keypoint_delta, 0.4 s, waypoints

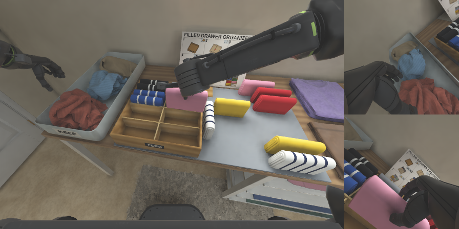R 55 327 382, 3 98 21, 17 -21 96, 33, tips 12 14 104, 18 60 105, 3 60 105, -11 59 102, -23 55 92. L -420 286 389, 0 100 0, 0 0 -100, 63, tips 13 -1 104, 17 -77 105, 3 -77 105, -11 -77 102, -22 -76 91. Base. Head 0 50. Camera 546, 0 77 64, 100 0 0

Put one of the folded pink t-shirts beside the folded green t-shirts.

R489499499502497515497503487t500516497i500494499m500495499r500497499l500500500 L500500500t500500500m500500500r500500500l499497499
